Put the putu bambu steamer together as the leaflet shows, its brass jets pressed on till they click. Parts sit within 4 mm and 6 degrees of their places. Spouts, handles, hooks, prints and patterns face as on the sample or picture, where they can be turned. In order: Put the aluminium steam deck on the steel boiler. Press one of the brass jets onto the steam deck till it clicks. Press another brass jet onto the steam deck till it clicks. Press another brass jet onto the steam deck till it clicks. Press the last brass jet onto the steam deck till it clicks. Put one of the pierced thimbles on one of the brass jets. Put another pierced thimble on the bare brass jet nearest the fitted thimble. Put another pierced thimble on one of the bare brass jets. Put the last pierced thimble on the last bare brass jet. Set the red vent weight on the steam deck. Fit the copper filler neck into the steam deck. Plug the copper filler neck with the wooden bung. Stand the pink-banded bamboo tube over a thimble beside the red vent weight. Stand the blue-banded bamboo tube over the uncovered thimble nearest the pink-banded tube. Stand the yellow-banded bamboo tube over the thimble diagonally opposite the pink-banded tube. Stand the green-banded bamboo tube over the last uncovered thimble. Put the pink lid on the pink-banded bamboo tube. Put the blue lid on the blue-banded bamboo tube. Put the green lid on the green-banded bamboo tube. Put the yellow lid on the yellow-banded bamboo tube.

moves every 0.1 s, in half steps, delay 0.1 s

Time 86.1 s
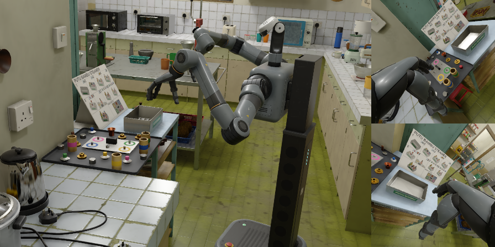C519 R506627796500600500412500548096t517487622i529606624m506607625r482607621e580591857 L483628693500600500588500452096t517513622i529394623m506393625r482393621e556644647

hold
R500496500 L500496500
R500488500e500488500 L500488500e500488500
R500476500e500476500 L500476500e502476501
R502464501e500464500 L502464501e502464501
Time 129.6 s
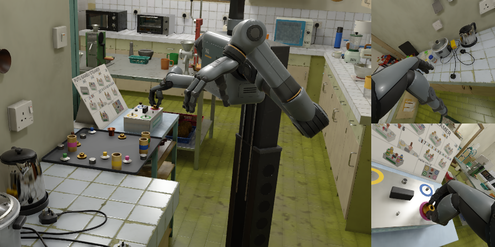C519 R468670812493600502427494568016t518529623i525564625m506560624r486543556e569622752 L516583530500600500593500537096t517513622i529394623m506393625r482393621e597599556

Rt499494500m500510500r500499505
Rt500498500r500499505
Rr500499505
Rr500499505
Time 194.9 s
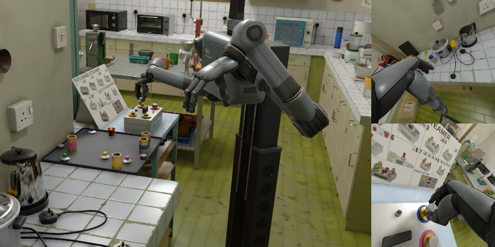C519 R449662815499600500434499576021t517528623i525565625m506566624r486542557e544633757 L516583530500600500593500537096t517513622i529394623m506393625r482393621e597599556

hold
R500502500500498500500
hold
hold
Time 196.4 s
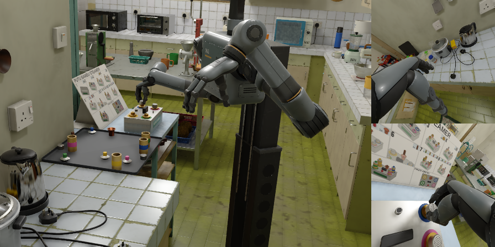C519 R449666815495600501434496575021t517528623i525565625m506566624r486542557e546634754 L516583530500600500593500537096t517513622i529394623m506393625r482393621e597599556

R498510499
R500510500
R500508500
hold
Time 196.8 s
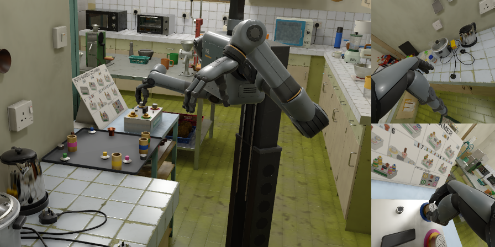C519 R449669815495600501434496575021t517528623i525565625m506566624r486542557e546634753 L516583530500600500593500537096t517513622i529394623m506393625r482393621e597599556

hold
Rt502512497i499493498m500494498
Rt501504499i500498499m500498499
Rt500499500i500501500m500501500
Rt500499500i500501500
Rt500498500i500502500m500502500
Rt500498500i500502500m500502500
Rt500494500i501507500m500506500r500499502
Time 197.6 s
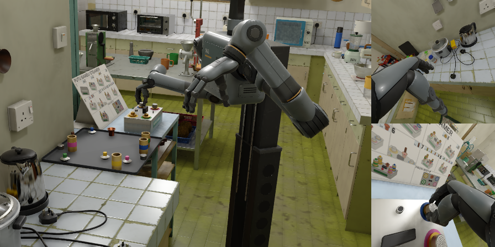C519 R449669815495600501434496575025t517525623i525566625m506567624r486542557e546634753 L516583530500600500593500537096t517513622i529394623m506393625r482393621e597599556

Rt500492500i501509500m500508500r500499505
Rt500494500r500498506
Rr500499506
Rr500499505
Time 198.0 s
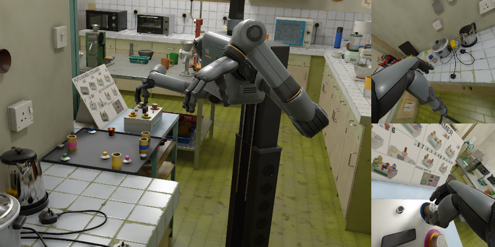C519 R449669815495600501434496575040t517519623i526575625m506575624r487541561e546634753 L516583530500600500593500537096t517513622i529394623m506393625r482393621e597599556

Rr500500504
R500496500
R500478500
R496460498e502490516
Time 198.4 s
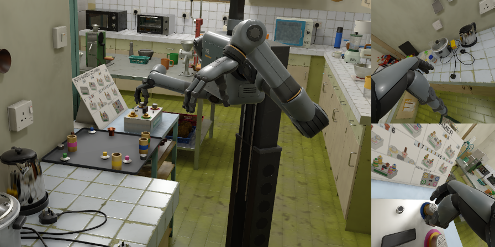C519 R449669815495600501434496575042t516518623i526576625m506576624r487540566e546634753 L516583530500600500593500537096t517513622i529394623m506393625r482393621e597599556

R476456490500490500500
R459462478500478500500
R461472459500470500500
R473484441500466500500
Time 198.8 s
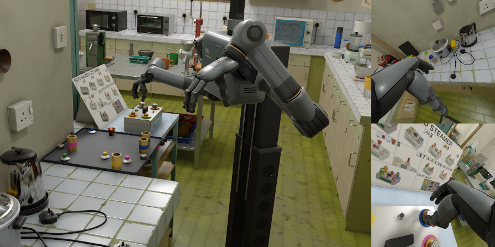C519 R445660813495600501428495569042t516518623i526576625m506576624r487540566e545632758 L516583530500600500593500537096t517513622i529394623m506393625r482393621e597599556

R483492429500464500500
R490496426500464500500
R495498426500464500500
R496500424500462500500
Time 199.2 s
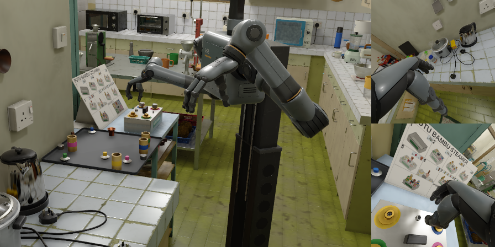C519 R440658798495600501413495548042t516518623i526576625m506576624r487540566e547630759 L516583530500600500593500537096t517513622i529394623m506393625r482393621e597599556

R498502423500462500500
R499502421500462500500
R501502422500464500500
R503502423500464500500
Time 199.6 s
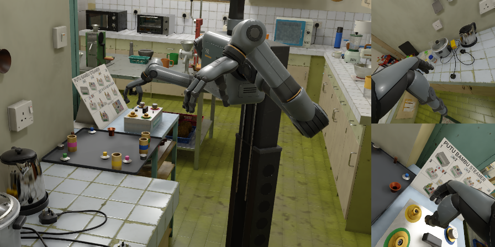C519 R440658781495600500403495522042t516518623i526576625m506576624r487540566e552628759 L516583530500600500593500537096t517513622i529394623m506393625r482393621e597599556

R504504421498464499500
R504506419499464497500
R506506420500464500500
R507506418500462500500
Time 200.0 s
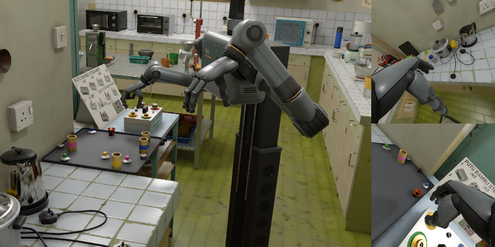C519 R441659764496600499400496495042t516518623i526576625m506576624r487540566e555626760 L516583530500600500593500537096t517513622i529394623m506393625r482393621e597599556

R510506417500462500500
R509506419500464500500
R510508417499464497500
R510510415499464497500
